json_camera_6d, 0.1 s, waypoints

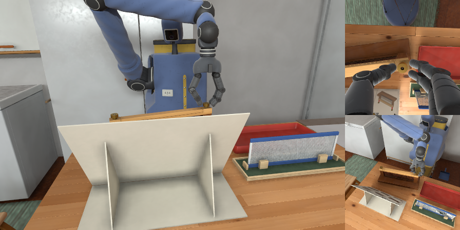R 139 -59 876, 2 94 34, 99 -6 9, 31, tips 0 -27 176, 15 26 178, -15 26 178. Base. Camera 1283, -2 -94 -33
{"arm": {"position": [0.139, -0.059, 0.876], "rotation": [-0.105, -0.332, 0.937, 0.994, -0.058, 0.090], "gripper": 0.031, "thumb": [0.000, -0.027, 0.176], "index": [0.015, 0.026, 0.178], "middle": [-0.015, 0.026, 0.178]}, "base": [0.000, 0.000, 0.000]}

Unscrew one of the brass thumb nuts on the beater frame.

{"arm": {"position": [0.139, -0.059, 0.877], "rotation": [0.615, -0.274, 0.740, 0.789, 0.197, -0.583], "gripper": 0.031, "thumb": [0.000, -0.027, 0.176], "index": [0.015, 0.026, 0.178], "middle": [-0.015, 0.026, 0.178]}, "base": [0.000, 0.000, 0.000]}
